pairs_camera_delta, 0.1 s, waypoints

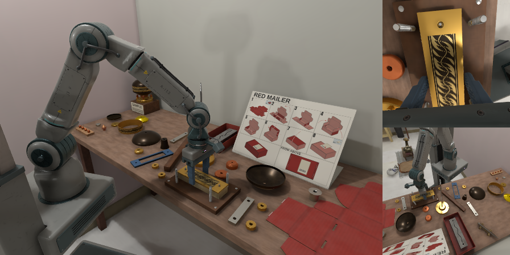R 26 167 817, 3 92 40, -67 31 -67, 61. Base. Camera 528, -3 -92 -40

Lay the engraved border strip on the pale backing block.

position x=+0 y=+3 z=+1 rotation rx=-0.1 ry=-0.8 rz=+0.0 grip=+7 | base forward=+0 left=+0 turn_left=+0.0
